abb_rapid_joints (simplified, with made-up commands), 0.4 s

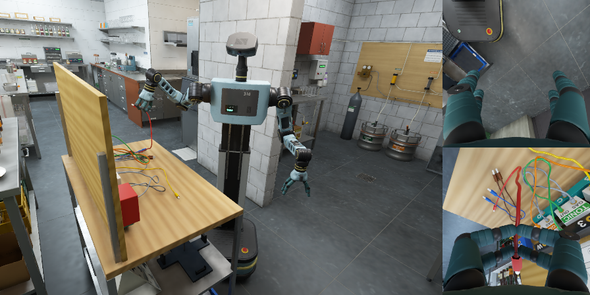R joints -61 20 106 140 73 -114 -25, 74 -557 1165, 7 -34 -94, 99 -11 12, 0, tips 19 -6 108, 19 7 109, -19 9 109, -19 -9 109. L joints -29 14 14 122 19 -95 -94, 270 339 835, 0 0 -100, 0 100 0, 112, tips 19 66 131, 19 -66 131, -19 -66 131, -19 66 131. Torso joints 810. Base. Camera 1400 -42 1540, -92 -3 -39, -6 100 5
T_ROB_R: MoveAbsJ [-61.3,20.3,106.4,139.6,73.1,-113.9,-25.3], v10, fine, tool0;
T_ROB_R: g_MoveTo 0.0;
T_ROB_R: Set_thumb [18.5,-6.5,108.4];
T_ROB_R: Set_index [18.6,7.2,108.6];
T_ROB_R: Set_middle [-18.6,8.6,108.7];
T_ROB_R: Set_ring [-18.6,-9.2,109.4];
T_ROB_L: MoveAbsJ [-28.7,14.2,13.7,121.8,18.8,-95.5,-93.8], v10, fine, tool0;
T_ROB_L: g_MoveTo 111.7;
T_ROB_L: Set_thumb [18.6,66.0,131.1];
T_ROB_L: Set_index [18.6,-66.1,131.0];
T_ROB_L: Set_middle [-18.6,-66.1,131.1];
T_ROB_L: Set_ring [-18.6,66.0,131.1];
Set_torso [809.8];
Set_base [0.0,0.0,0.0];

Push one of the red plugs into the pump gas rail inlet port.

T_ROB_R: MoveAbsJ [-61.4,20.8,106.5,140.7,73.3,-114.4,-23.9], v150, fine, tool0;
T_ROB_R: Set_thumb [18.6,7.6,95.4];
T_ROB_R: Set_index [18.6,-13.9,86.2];
T_ROB_R: Set_middle [-18.6,-13.4,86.2];
T_ROB_R: Set_ring [-18.6,13.5,86.9];
T_ROB_L: MoveAbsJ [-27.9,14.5,13.8,120.6,19.2,-95.5,-94.1], v150, fine, tool0;
T_ROB_L: Set_thumb [18.6,66.1,131.0];
T_ROB_L: Set_ring [-18.6,66.1,131.0];
Set_base [40.2,35.6,0.0];
